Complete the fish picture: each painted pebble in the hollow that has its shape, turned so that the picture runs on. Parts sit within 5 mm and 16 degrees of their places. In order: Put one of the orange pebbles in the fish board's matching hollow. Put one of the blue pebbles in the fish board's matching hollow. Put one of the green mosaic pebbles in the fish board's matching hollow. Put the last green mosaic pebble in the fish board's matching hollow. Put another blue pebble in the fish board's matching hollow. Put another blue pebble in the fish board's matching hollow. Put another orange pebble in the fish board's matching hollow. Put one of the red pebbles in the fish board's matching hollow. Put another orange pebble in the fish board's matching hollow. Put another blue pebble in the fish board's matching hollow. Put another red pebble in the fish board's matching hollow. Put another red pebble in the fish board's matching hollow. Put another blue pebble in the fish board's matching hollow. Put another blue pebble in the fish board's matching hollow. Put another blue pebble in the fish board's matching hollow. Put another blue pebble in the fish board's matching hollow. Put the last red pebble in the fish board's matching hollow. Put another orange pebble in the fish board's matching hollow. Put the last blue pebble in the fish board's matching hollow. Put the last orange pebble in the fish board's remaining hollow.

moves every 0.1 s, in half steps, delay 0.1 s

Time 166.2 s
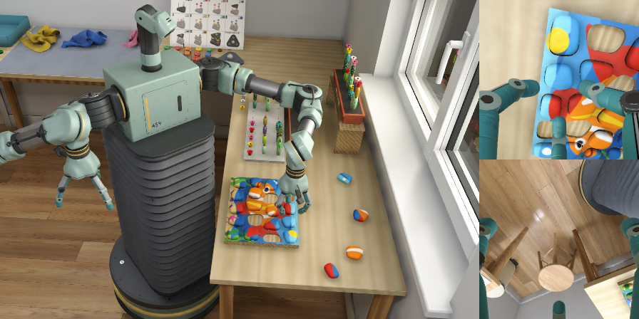C539 R395730493500600500590500544142t500418647i571541647m429541647e329696493 L546772524500600500420500440051t500534647i529483647m471484647e561710593

B513485500
B523474500
B531464500
B537457499
B541453499
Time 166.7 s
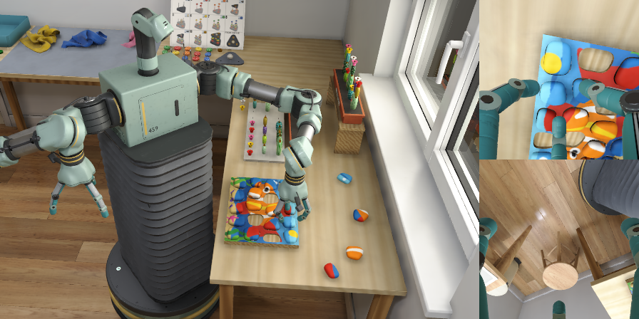C539 R393730482500600500590500544142t500418647i571541647m429541647e327696481 L544772513500600500420500440051t500534647i529483647m471483647e558710580

B542453499
B540455500
B535461500
B528468500
B519478500
